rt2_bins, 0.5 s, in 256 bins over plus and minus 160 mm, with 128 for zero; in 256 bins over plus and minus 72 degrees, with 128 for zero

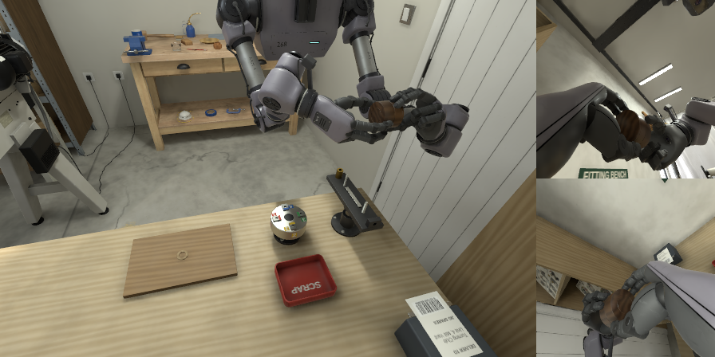R 589 -17 345, 3 100 -4, 95 -4 -31, 53, tips 15 12 125, 23 80 126, 5 80 125, -11 40 66, -27 37 60. L 591 17 346, 0 -100 0, -20 0 -98, 50, tips 15 -12 124, 23 -77 125, 5 -76 125, -12 -43 56, -28 -40 50. Base. Camera 1016 -390 600, -73 22 -65, 28 96 2

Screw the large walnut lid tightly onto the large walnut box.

0 128 128 128 128 128 128 161 130 148 123 128 121 126 128 121 125 128 128 125 128 128 125 128 128 128 128 128 128 163 128 128 128 128 128 128 128 128 128 128 128 128 128 128 128 128 128 128
